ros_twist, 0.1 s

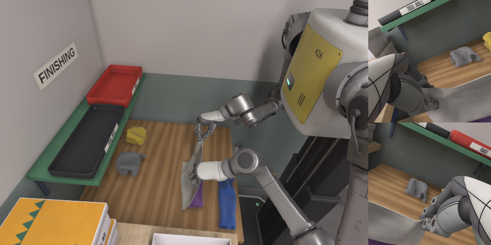R 386 -94 210, 21 20 -96, 97 -13 18, 0, tips 17 44 135, 26 54 136, 7 52 136, -11 52 131. L 392 106 191, 21 -20 -96, -97 -13 -19, 0, tips 17 -41 135, 24 -55 136, 6 -55 136, -11 -52 131. Base. Camera 437 574 885, 3 -75 -66, -100 -8 4

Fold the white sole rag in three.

right_twist: {linear: {x: -0.023, y: -0.006, z: 0.001}, angular: {x: 0.00, y: 0.00, z: -0.09}}
right_gripper: {position: 0.000}
right_thumb: {thumb_x: 0.000, thumb_y: 0.000, thumb_z: 0.000}
right_index: {index_x: 0.000, index_y: 0.000, index_z: 0.000}
right_middle: {middle_x: 0.000, middle_y: 0.000, middle_z: 0.000}
right_ring: {ring_x: 0.000, ring_y: 0.000, ring_z: 0.000}
left_twist: {linear: {x: -0.008, y: -0.006, z: -0.005}, angular: {x: 0.00, y: 0.01, z: 0.04}}
left_gripper: {position: 0.000}
left_thumb: {thumb_x: 0.000, thumb_y: 0.000, thumb_z: 0.000}
left_index: {index_x: 0.000, index_y: 0.000, index_z: 0.000}
left_middle: {middle_x: 0.000, middle_y: 0.000, middle_z: 0.000}
left_ring: {ring_x: 0.000, ring_y: 0.000, ring_z: 0.000}
cmd_vel: {linear: {x: 0.000, y: 0.000}, angular: {z: 0.00}}
